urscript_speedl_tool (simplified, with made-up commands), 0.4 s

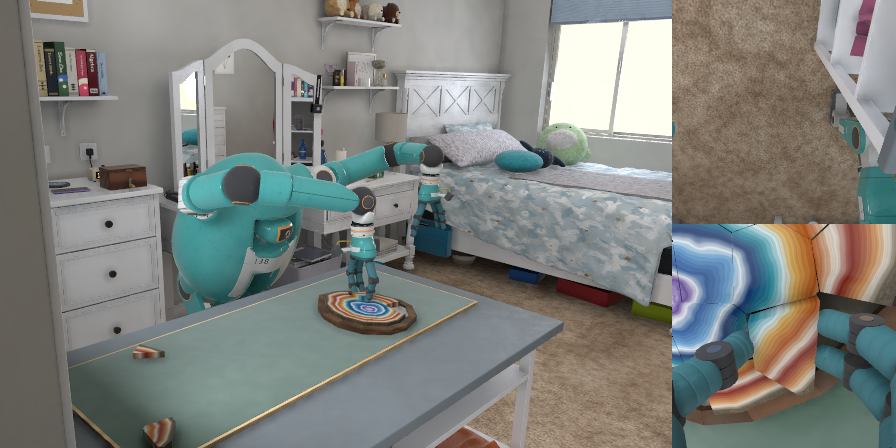R 83 529 1373, 5 100 -8, -44 9 89, 33, tips 0 -25 145, 12 25 147, -12 24 147. L 307 465 1785, 0 100 0, -70 0 -72, 126, tips 0 75 145, 12 -74 147, -12 -74 147. Base. Camera 575, 1 25 97, 100 -2 0

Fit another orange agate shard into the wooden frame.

right: speedl(in_tool([0.002, -0.003, 0.003, 0.07, 0.00, 0.00]), a=5)
right: rq_move(218)
right: set_thumb([0.000, 0.000, 0.000])
right: set_index([0.000, 0.000, 0.000])
right: set_middle([0.000, 0.000, 0.000])
left: speedl(in_tool([0.000, 0.000, 0.000, 0.00, 0.00, 0.00]), a=5)
left: rq_move(0)
left: set_thumb([0.000, 0.000, 0.000])
left: set_index([0.000, 0.000, 0.000])
left: set_middle([0.000, 0.000, 0.000])
set_base([0.000, 0.000, 0.000])
